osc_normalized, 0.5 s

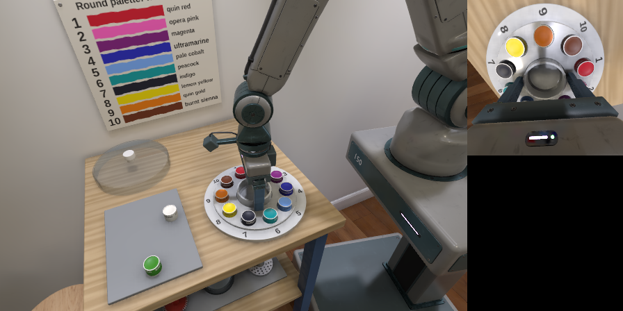R 445 -27 853, 0 0 -100, 0 -100 0, 89. Base. Camera 531 412 1317, -8 -78 -63, -99 15 -6

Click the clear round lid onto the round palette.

[0.020, -0.013, 0.190, 0.000, 0.000, 0.000, -0.61, 0.000, 0.000, 0.000]
